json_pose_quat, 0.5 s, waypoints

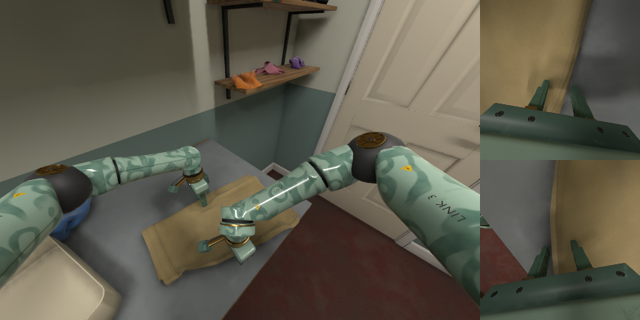R 357 16 15, 8 5 -100, 81 58 9, 41. L 546 156 15, -7 -6 -100, 79 60 -9, 42. Base. Head 0 40. Camera 154 0 554, 77 0 -64, 0 -100 0
{"right": {"position": [0.357, 0.016, 0.015], "rotation": [0.022, 0.455, 0.889, 0.040], "gripper": 0.041}, "left": {"position": [0.546, 0.156, 0.015], "rotation": [0.017, -0.445, -0.894, 0.041], "gripper": 0.042}, "base": [0.000, 0.000, 0.000], "head": [0.001, 0.698]}

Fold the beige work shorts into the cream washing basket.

{"right": {"position": [0.364, 0.020, 0.014], "rotation": [0.022, 0.451, 0.891, 0.040], "gripper": 0.001}, "left": {"position": [0.540, 0.152, 0.012], "rotation": [0.019, -0.449, -0.892, 0.044], "gripper": 0.000}}
